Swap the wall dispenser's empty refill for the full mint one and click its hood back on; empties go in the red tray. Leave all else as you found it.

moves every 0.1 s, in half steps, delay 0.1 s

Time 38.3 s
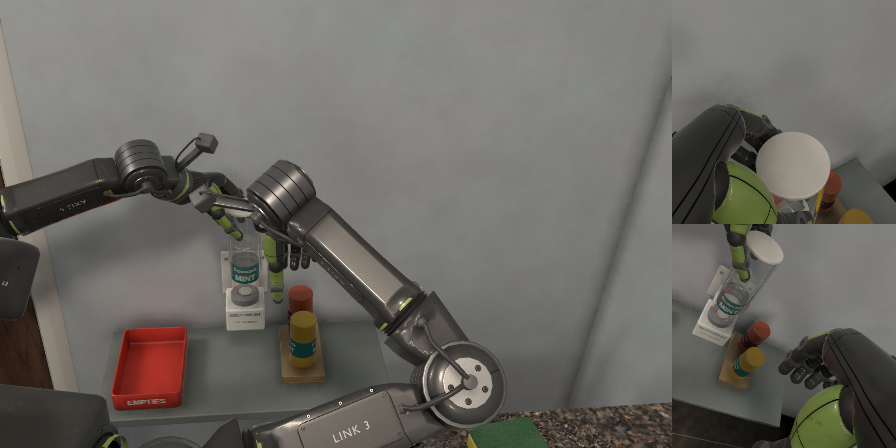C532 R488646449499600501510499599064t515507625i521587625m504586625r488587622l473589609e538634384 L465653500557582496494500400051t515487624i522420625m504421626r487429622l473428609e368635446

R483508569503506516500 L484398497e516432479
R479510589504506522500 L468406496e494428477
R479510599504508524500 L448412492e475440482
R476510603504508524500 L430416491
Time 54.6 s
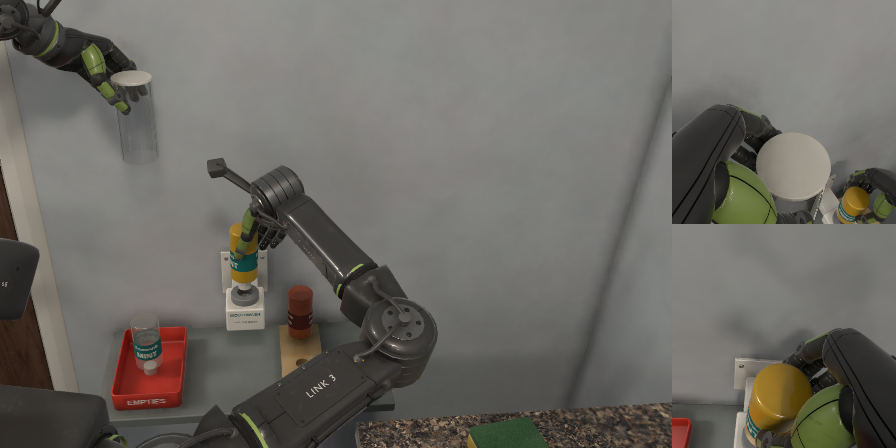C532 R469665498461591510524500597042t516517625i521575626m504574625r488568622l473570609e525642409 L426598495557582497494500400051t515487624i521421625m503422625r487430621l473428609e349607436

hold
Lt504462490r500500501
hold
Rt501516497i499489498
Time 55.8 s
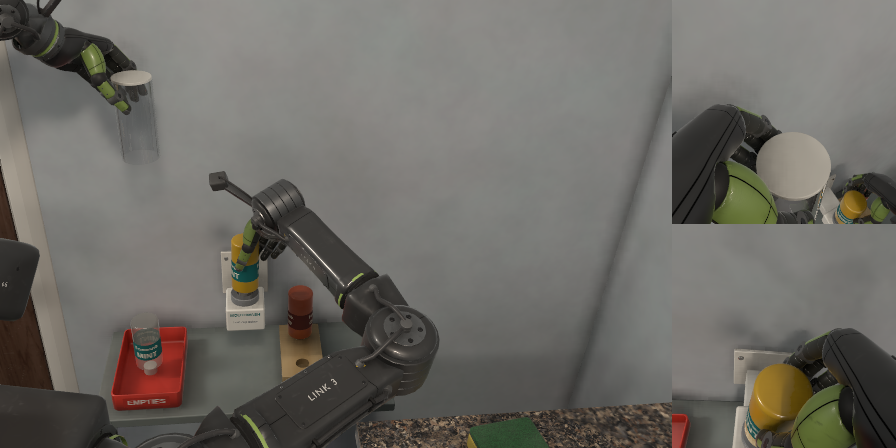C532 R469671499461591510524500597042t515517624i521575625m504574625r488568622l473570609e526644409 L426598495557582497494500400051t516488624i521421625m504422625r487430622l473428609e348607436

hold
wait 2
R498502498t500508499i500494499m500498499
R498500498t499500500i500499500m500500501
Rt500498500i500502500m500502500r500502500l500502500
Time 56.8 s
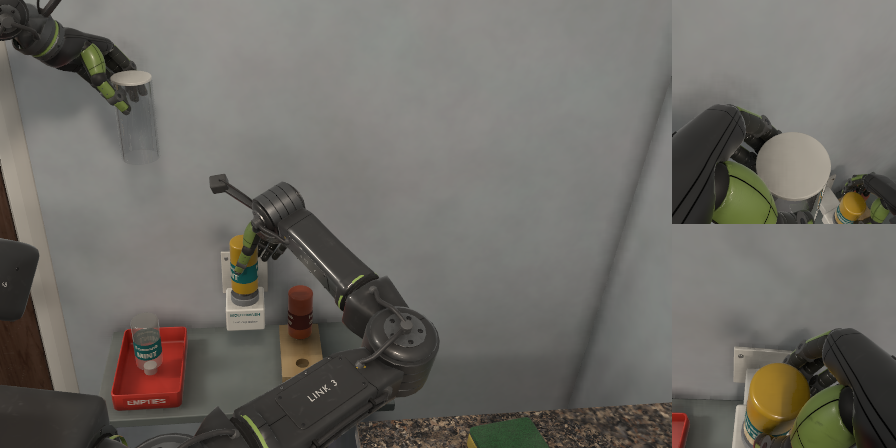C532 R469672499461591510524500597054t516511625i521581626m504579625r487575622l472577609e526645409 L426598495557582497494500400051t515488624i521421625m504422625r487430622l473428609e349607436

R519448491l501504500 L520516500
R523442486t499500500 L540534503
R524444476r500501500 L558548504
R519460457l500501500 L572558505
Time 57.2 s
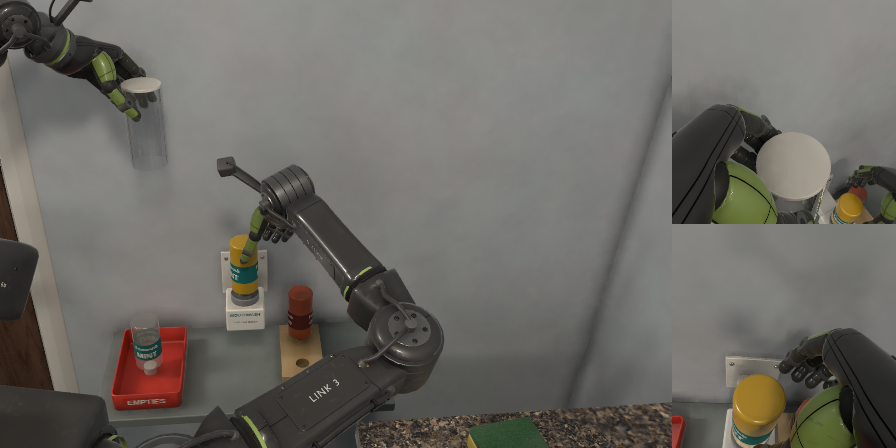C532 R473662497461591510524500597069t515504625i521588626m504588625r487589621l473588609e527642407 L431602496557582497494500400051t515488624i521421625m503422625r487430622l473428609e351609437

R513478439t500501500l499502500 L576558506
R506498420 L578562506t501463491m501516495
R503510412l500501500 L576562508
R500516420e533504440 L572566507
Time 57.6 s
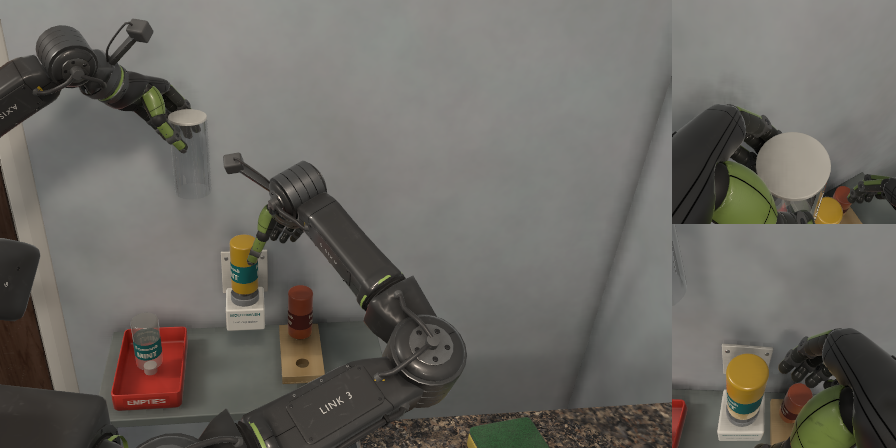C532 R477657485461591511524499597068t515505625i521588626m504588625r487589621l473589609e533641398 L448616497557582496494500400051t515488624i521421625m504422625r487430622l473428609e360614440

R497514436e524500452 L566566505500500498500
R497506460e512502473 L550564506
R498502480e505504488 L534556505
R497500492e502504496 L518540501e510508501
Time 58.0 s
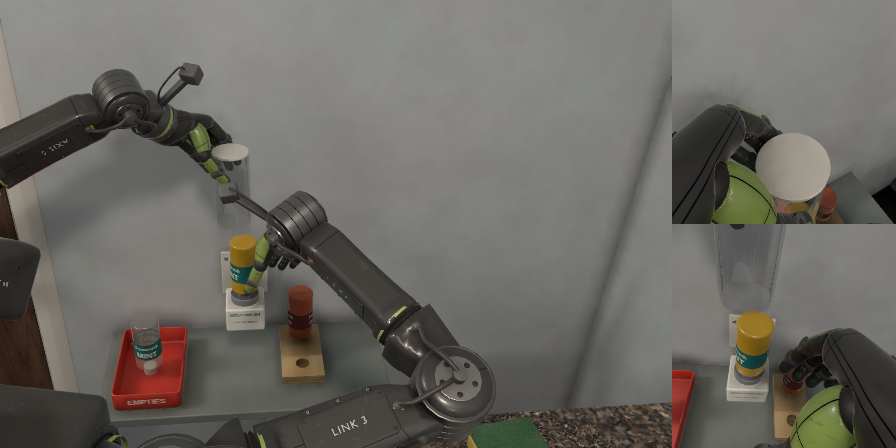C532 R477660471461591511524499597068t515505625i521588626m504588625r487589621l473591609e538642388 L462631499557582496494500400051t514488624i521421625m504422625r487430622l473428609e370620442

L506522496e500494498
L498506496t503462490i499522496e500498500
hold
hold
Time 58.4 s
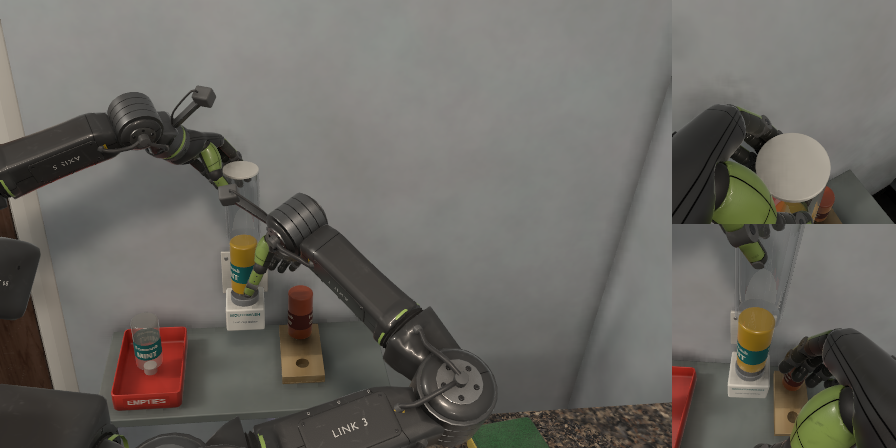C532 R477661470461591510524500597068t515505625i521588626m504588625r487589621l473591609e538642387 L465637500557582497494500400051t514488624i521421625m504422625r487430622l473428609e370621442

L498498498
Lt504458488i499525494r500503499
L498502498t505455486i499526494m501518494
L498510498i500527494r500503499
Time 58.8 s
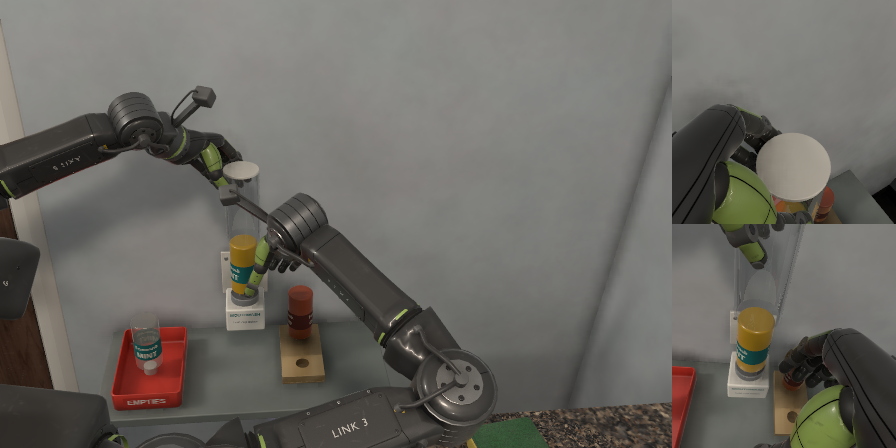C532 R477661470461591510524500597068t515505625i521588626m504588625r487589621l473591609e538642387 L465637500557582497494500400051t514488624i521421625m504422625r487430622l473428609e370621442

L496524498
L496538498
L496554500t504454485
L498568500
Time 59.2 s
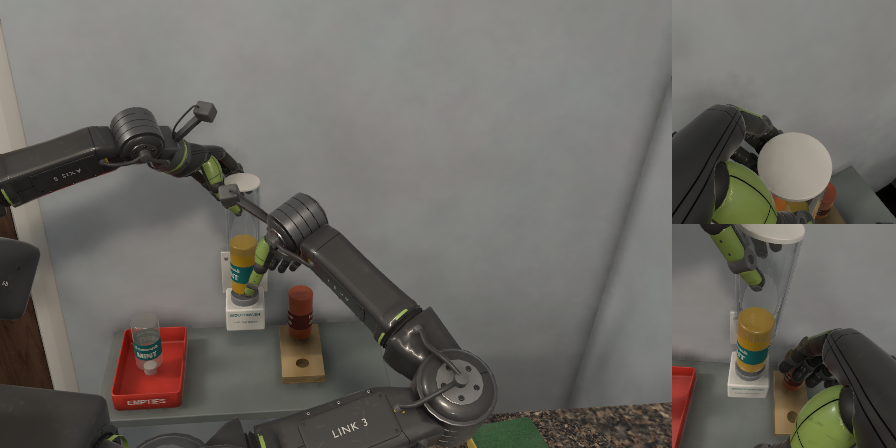C532 R477661470461591510524500597068t515505625i521588626m504588625r487589621l473591609e538642387 L465644500557582497494500400051t515488625i522421626m505422625r487431621l473428609e369624443

L498582498
L498584498
L496574498
L496562498
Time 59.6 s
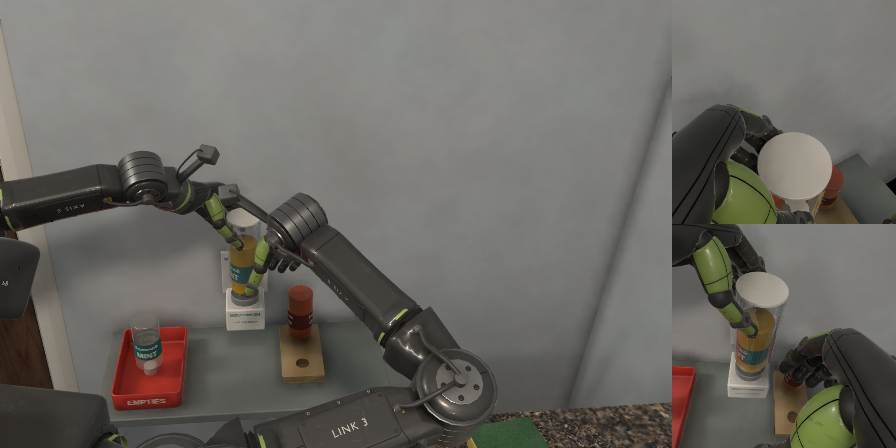C532 R477661470461591510524500597068t515505625i521588626m504588625r487589621l473591609e538642387 L465662500557582497494500400051t515487625i522421626m505422625r487431621l473428609e366632446

L498548498
L498538498
L498528498
L496530498
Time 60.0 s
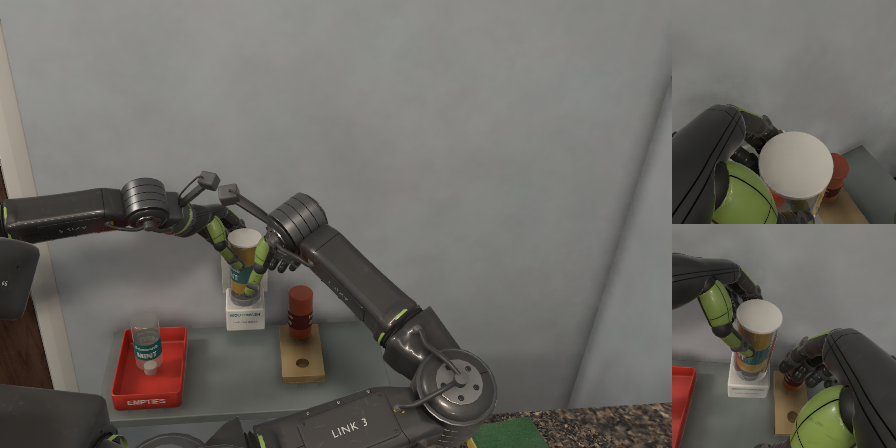C532 R477660470461591510524500597068t515505625i521588626m504588625r487589621l473591609e538642387 L465671500558582497494501400050t516488625i522421626m505422625r487431621l473428609e364637447

L498530498
L500526500m499515497
L502516500
L502504498
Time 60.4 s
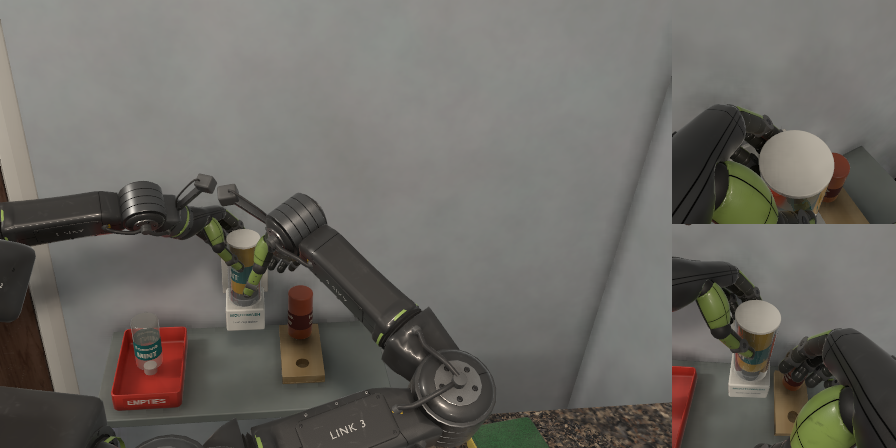C532 R477660470461591510524500597068t515505625i521588626m504588625r487589621l473591609e538642387 L465672499558581497493501400050t518487625i523421626m505422625r487432621l473428609e364638447

L502496498
L502490498
L500488498
hold
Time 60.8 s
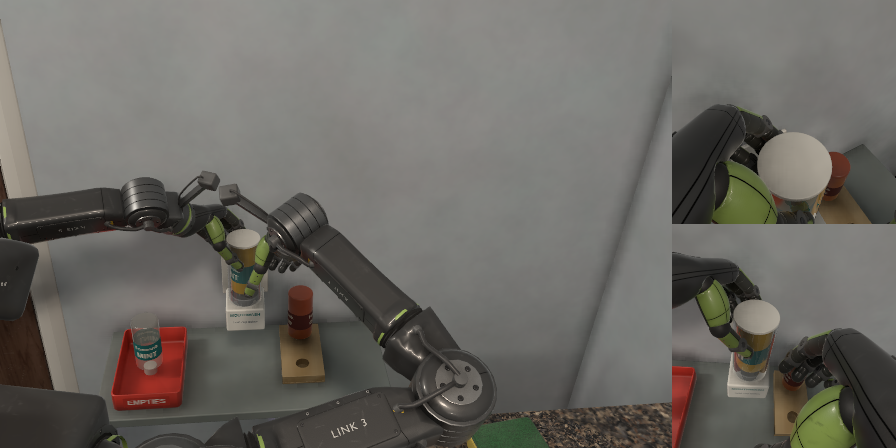C532 R477661470461591510524500597068t515505625i521588626m504588625r487589621l473591609e538642387 L465671499557582497494500400051t515488625i522421626m504422625r487431621l473428609e364637447

hold
Lt502476496i499514498m500508498r500501500
L498488500t501500500i500501500m500501500r500501500
Lt500502500i500498500m500498500r500498500l500498500
L498488498t501503500i501496500m500496500r500495500l500495500
L494488498t501509499i500489500m500489500r500483500l500486500
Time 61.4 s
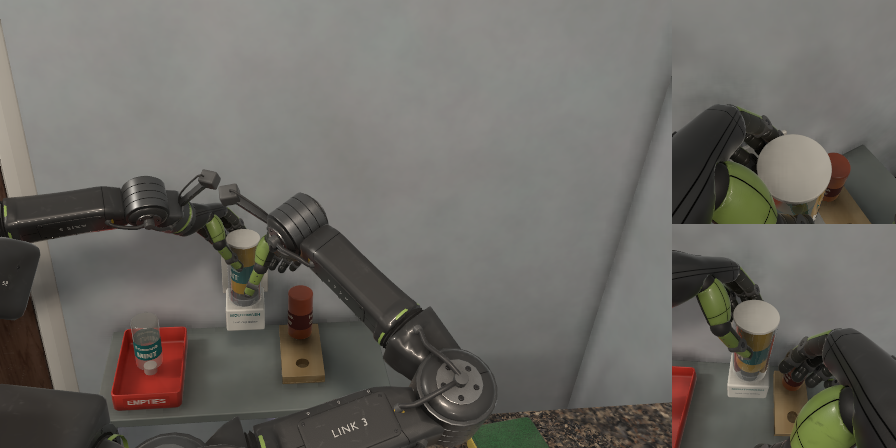C532 R477661470461591510524500597068t515505625i521588626m504588625r487589621l473591609e538642387 L465670500557582497494500400055t514491625i522420626m503421626r487431621l472428609e365636447

L488486497t501515499i500484500m501484500r501481501l500479497
L478472498t500510500i499491500m501489500r501483500
L468456498t500502500r500490499l500492498
L458442493r500495499
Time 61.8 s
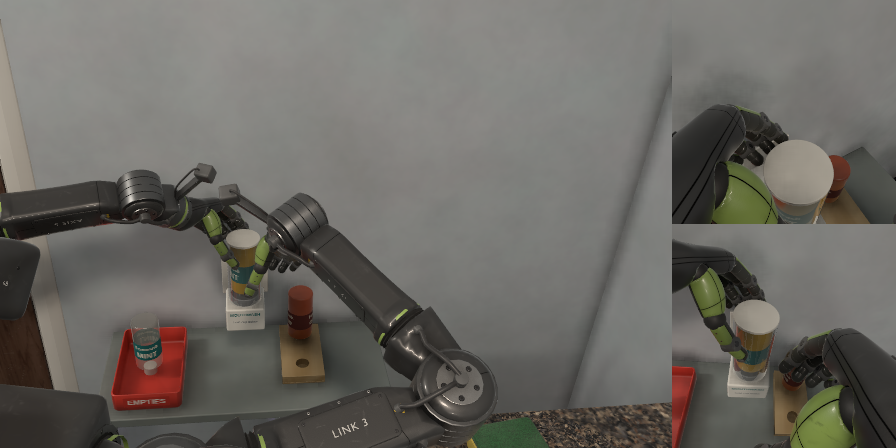C532 R477661470461591510524500597068t515505625i521588626m504588625r487589621l473591609e538642387 L463667500557582497494500400083t515504624i522405626m504406626r488411622l472407607e363635447

L453436480t500497500r500498500
L452434466
L453436452
L454438440
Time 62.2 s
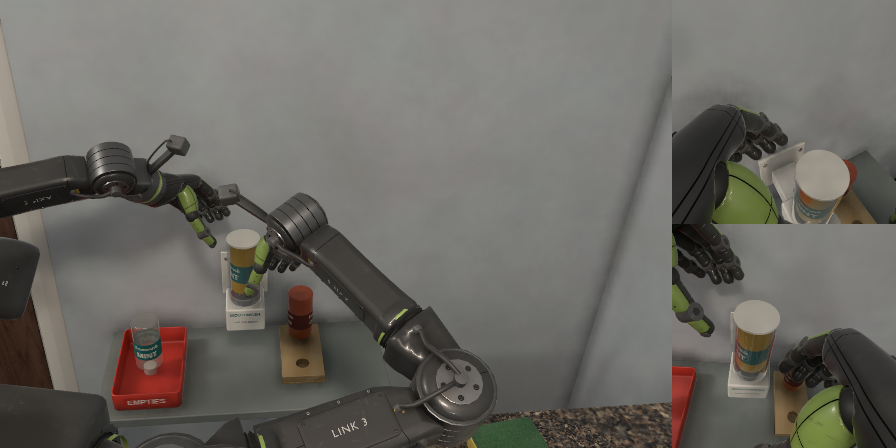C532 R477661470461591510524500597068t515505625i521588626m504588625r487589621l473591609e538642387 L454654496558582497494500400079t515501624i521406626m504406626r487406622l472405607e353628446

L457440435
L459442435
L462448441
L471460456
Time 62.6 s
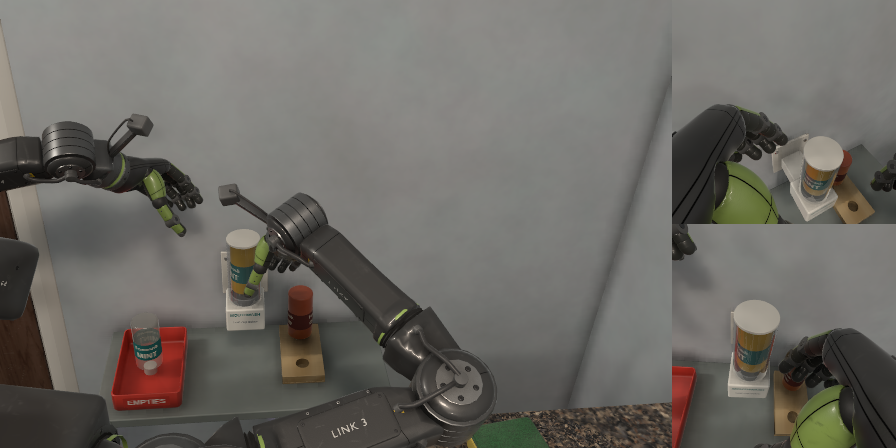C532 R477661470461591510524500597068t515505625i521588626m504588625r487589621l473591609e538642387 L445641483558582497494500400079t515501624i521406626m504406626r487406622l472405607e343621442

L482474471
L491488485
hold
hold
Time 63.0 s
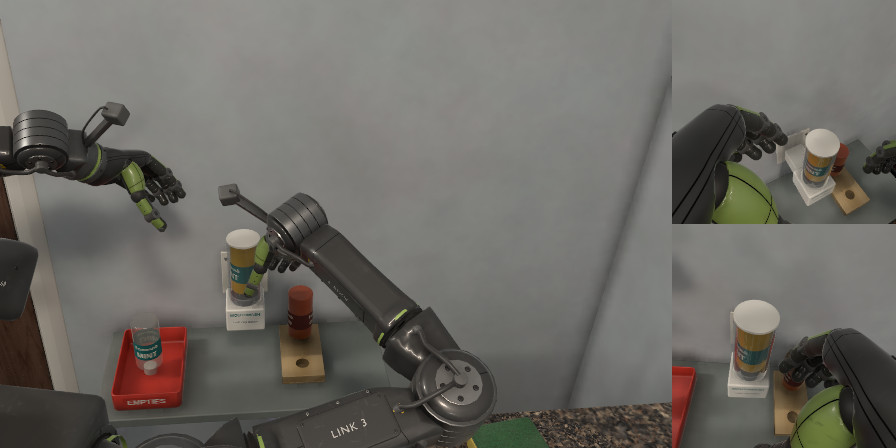C532 R477661470461591510524500597068t515505625i521588626m504588625r487589621l473591609e538642387 L441635476558582497494500400079t515501624i521406626m504406626r487406622l472405607e338617440

hold
hold
hold
hold
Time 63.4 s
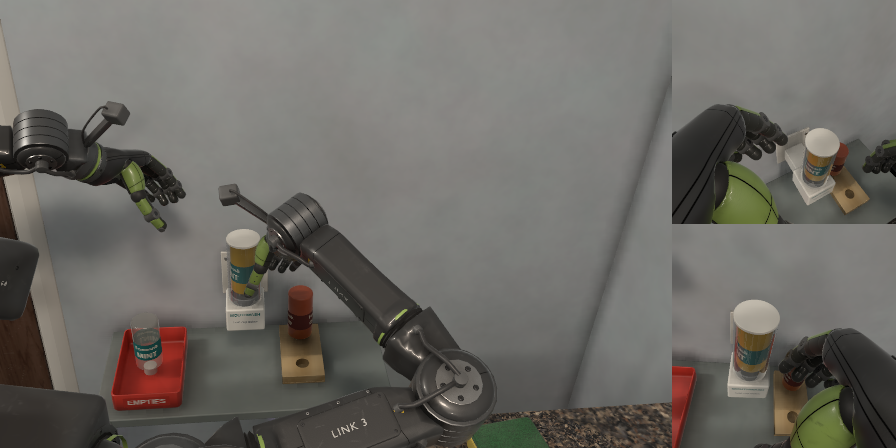C532 R477661470461591510524500597068t515505625i521588626m504588625r487589621l473591609e538642387 L441635476558582496494500400079t515501624i521406626m504406626r487406622l472405607e338617440

hold
hold
hold
